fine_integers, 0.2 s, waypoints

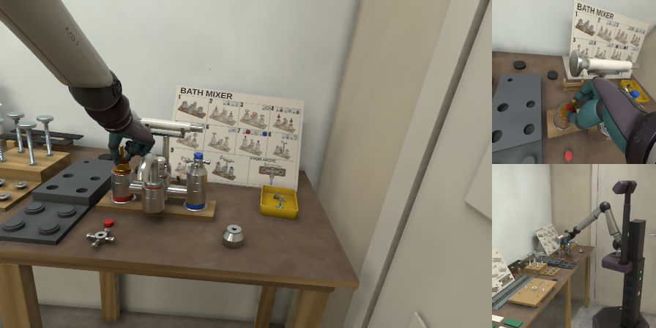R 588 157 129, 11 34 -93, 97 -24 3, 6, tips 16 31 124, 16 60 125, 7 44 67, -10 40 59, -21 40 53. Base. Camera 35 -284 407, 90 23 -36, 29 -95 12
58782,15701,12925,-22793,-17961,-4504,591,1556,3104,12364,1557,5999,12511,669,4390,6747,-959,4024,5916,-2121,3995,5345,0,0,0

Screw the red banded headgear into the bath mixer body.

58782,15701,12925,-24850,-15696,-4834,0,1627,4318,12014,1751,4633,12038,666,4386,6516,-962,4124,5705,-2113,4078,5207,-12,-70,-1
